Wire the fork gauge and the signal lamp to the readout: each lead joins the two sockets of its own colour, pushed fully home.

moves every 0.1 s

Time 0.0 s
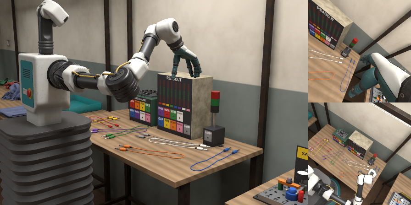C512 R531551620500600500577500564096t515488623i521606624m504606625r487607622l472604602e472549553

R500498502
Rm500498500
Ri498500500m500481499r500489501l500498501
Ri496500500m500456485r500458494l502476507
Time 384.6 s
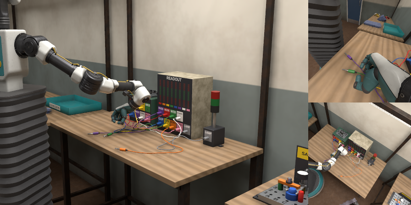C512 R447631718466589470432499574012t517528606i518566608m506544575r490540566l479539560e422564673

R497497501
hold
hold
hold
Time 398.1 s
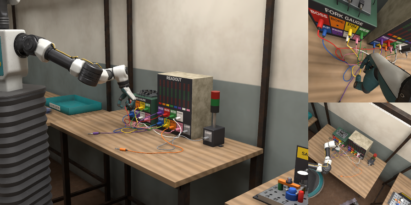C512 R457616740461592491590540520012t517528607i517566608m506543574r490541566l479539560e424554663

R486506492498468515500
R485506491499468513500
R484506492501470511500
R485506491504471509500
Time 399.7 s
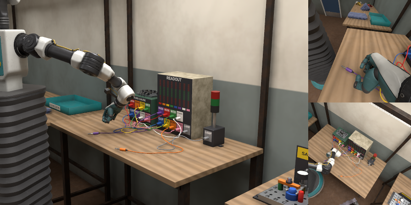C512 R429633722460589476457506590012t517528607i517566608m506543574r490541566l479539560e427542659

R482517494509491504500
R488513498
R493507500
hold
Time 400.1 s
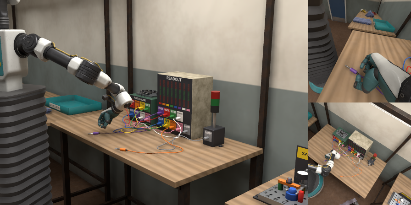C512 R425638721460589478452500588012t517528607i517566608m506543574r490541566l479539560e422551657

R499500500
hold
hold
hold
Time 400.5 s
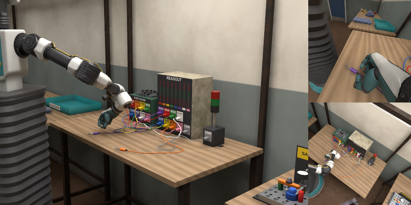C512 R425638721460589478452500588012t517528607i517566608m506543574r490541566l479539560e422552657

R493505500
R486513500
R484518499
R487518499
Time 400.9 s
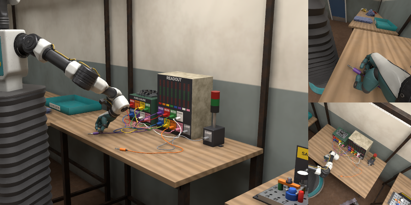C512 R421643721460589478452500588012t517528607i517566608m506543574r490541566l479539560e419557656

R492515500
R496510501
R499505501
hold
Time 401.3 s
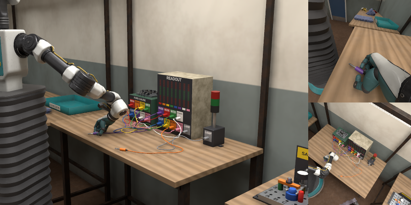C512 R419648721460589478452500588012t518528606i517566608m506543574r490541566l479539560e415564656

hold
hold
Rt500504500i501495500
R500499501
Ri501495500
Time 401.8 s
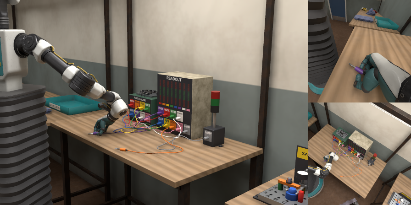C512 R419648721460589478452500588007t518531606i518563608m506543574r490541566l479539560e415564656

Rt499502500i500495500
Rt499502500i500495500
Rt499502500i500495500
Rt500502498i500497498m500500499l500500499
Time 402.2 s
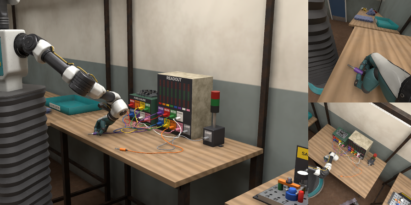C512 R419648721460589478452500588004t518532607i518559608m506543574r490541566l479539560e415564656

Rt501507496i502493495m500500497r500500497l500500497
Rt501509495i502492494m500500497
Rt501504498i501496498m500500497r500500497l501500497
Ri500495499m500500497r500500497l501501497
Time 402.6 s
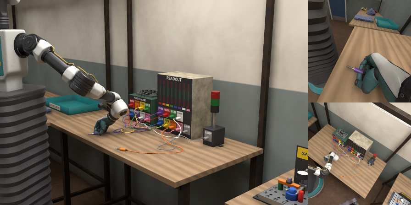C512 R420648721460589478452500588001t517534605i519558607m506543571r490541563l479539557e415564656

Rt501504499m500500497
Rm500500497r500500497l500500498
Ri501494497m500500497r500500497l500500498
R500499501
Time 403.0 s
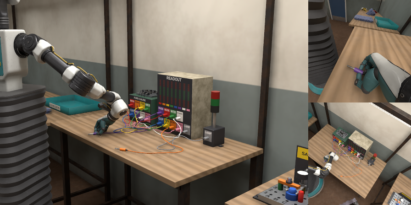C512 R419648721460589478452500588002t518534606i518558608m506543567r491540559l479540553e415564656

Rm500500497r499501498l500501498
hold
R499499501
Rm500501499r500501499l500501499
hold
R501493502500500499500t500506497i501493496m500501499r500501499
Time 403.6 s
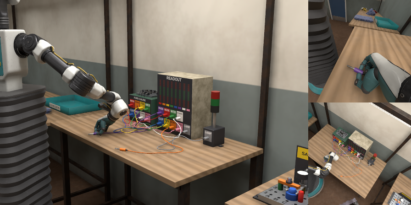C512 R420648721460589478452500588002t518534606i518558608m506544564r490542557l478541551e415564656

R503482504498502498500r500501499
R505474508494507496500
R509475513488515494500t501506497
R511481516483520493500
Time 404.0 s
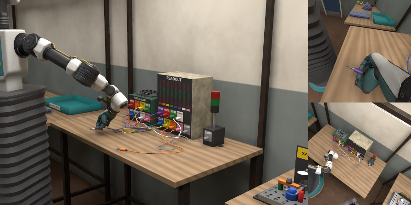C512 R422640724462589474462510592002t517534606i518558608m506545563r490543556l478542551e422552656

R513487517482521493500
R513490518482522493500
R513491519483525494500
R512492518485527493500t501507497i501492496
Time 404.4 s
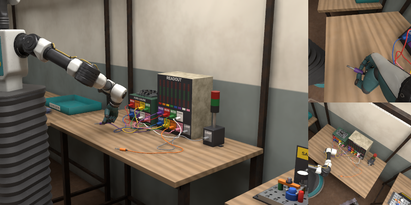C512 R428636731460585464495537593002t518534606i518558608m506545563r490543556l478542551e421555657

R511492517488527492500t501506497
R510492516490527491500
R510493515491526491500
R510493514491526491500t502508496i502491495
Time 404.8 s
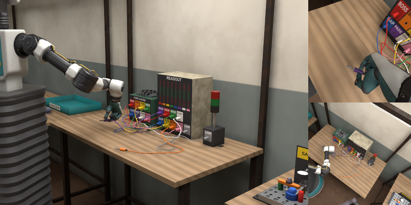C512 R433633737457584468535549580002t518534606i518558608m506545563r490543556l478542551e418562659

R510493514492526492500t501509495i502490494
R510493515493528492500t502511495i503488493
R510493515495529492500t501510496i502489494
R509492515498530491500t502511495i500488493
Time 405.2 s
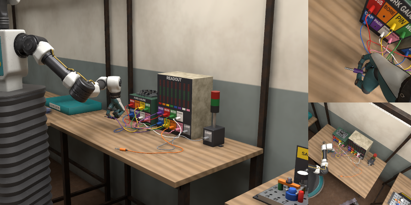C512 R438631744455586477568550554001t517535606i523557608m506545563r490543556l478542551e412574665

R509492515500531490500t503512494i498487492
R509493515501531488500t503514492i502486491
R510493515502532487500t503515492i502485491
R510493516502532487500i501485490
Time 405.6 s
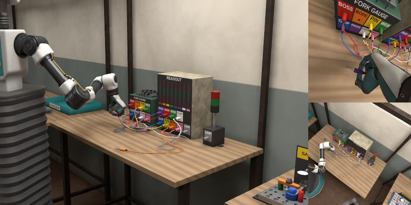C512 R442628751464593498592536517001t517535606i520557607m506545563r490543556l478542551e404585673

R509493516503533487500t504515492
R509493516505533487500
R509493516508533487500
R510493515510533485500
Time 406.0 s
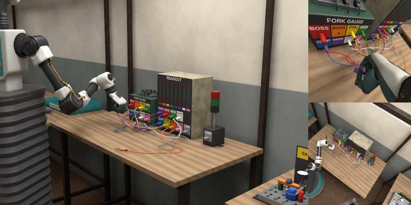C512 R447626757482597515595521479001t517535606i519557607m506545563r490543556l478542551e393595687

R509493515512532484500
R510495516512531482500
R511497517510530481500
R515506521507525483500
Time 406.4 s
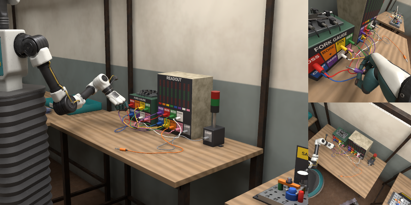C512 R453624764516593532580508440001t517535606i519557607m506545563r490543556l478542551e382600700

R520520525505518487500
R521530523503510492500
R516534516
R509529508
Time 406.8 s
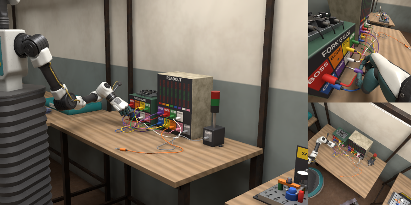C512 R462635774538587532564500424001t517535606i519557607m506545563r490543556l478542551e380598714

R504521503t502516491i502484490
R501512501t502515493i502485492
R500505500t501510496i501489495m500501499r500501499
R500501499t501507497i500492496
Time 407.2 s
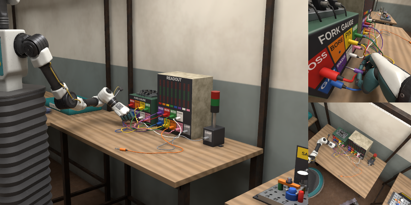C512 R463642776537587532565500424001t517534606i519557608m506545563r490543556l478542551e380597716

hold
Rt502508496
hold
hold
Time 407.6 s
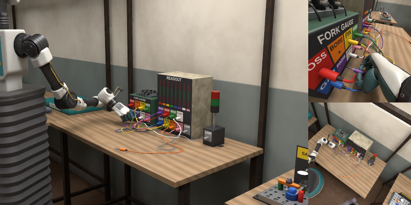C512 R464642775537587532565500424002t517534606i518557608m506546562r490543555l478542551e380597716

R500499500
R502499501
R504499502
R505499503499500500500
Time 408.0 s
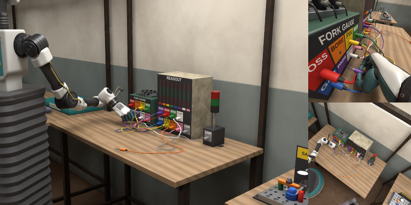C512 R464642776537587532565500424002t517534606i518557608m506546562r490543555l478542551e381596716

R504499503
R503498503
R501496502t501510496i502490495m500499501
R500494502t502512495i503488493
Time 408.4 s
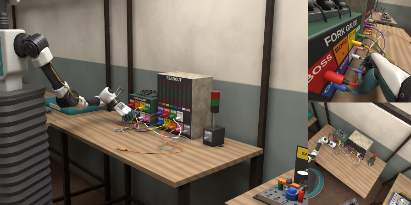C512 R466642777537587531565500424002t517534606i518557608m506546562r490543555l478542551e382595718

R499494503t502513494i503486492
R499494504t503515493i502485491
R499494504t503517491i501484490
R499495503t503514493i502487492
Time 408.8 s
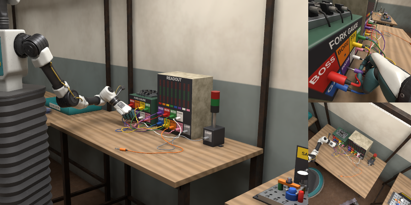C512 R466640778537587531565500424001t516534606i518557608m506545563r490543555l478542551e382595719

R501496503t503509496i502491495m500501499
R502497503t502509496
R502497502t502511495i501488494
R500498501500500499500t502509495i501490494
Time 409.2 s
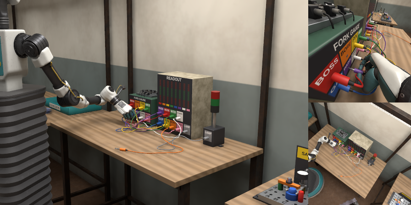C512 R467640779537587531565500424002t517534606i519557609m506546562r490543555l478542551e383594720

Rt502509496i500490494
R499498501t502511495i500488493
Rt501510495i501490494
hold
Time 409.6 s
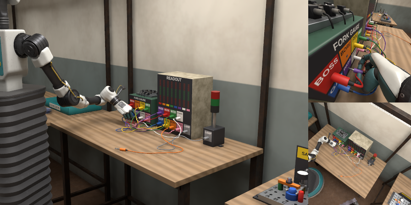C512 R467640779538587531564499424002t517534606i522557609m506546562r490543555l478542551e382594720

Rt501511495i498488493
Rt502508496i502491495
R499498500t503512494i503487493m500499501
R500498502t503514493i503486491
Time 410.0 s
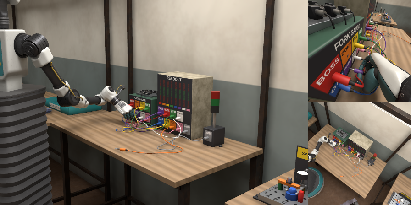C512 R467640779538587531565499424002t516534606i518557609m506545562r490543555l478542551e382594720

R502498504501501499500
R503498506502503498500
R505498508502504497500t504517491i504483489
R508497511502503497500t505519489i504481487
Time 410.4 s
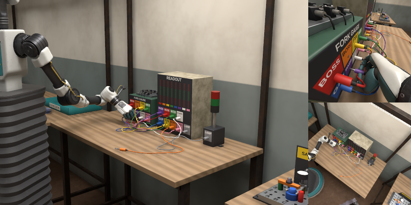C512 R468640780541586531562499421001t514535605i518557608m506545563r490543555l478542551e383593723

R510497513502503498500t506521487i505479485
R512497515502502498500t507523485i506477483
R514497517502501498500t508525484i506475481
R513499515501500499500t508526483i506474480
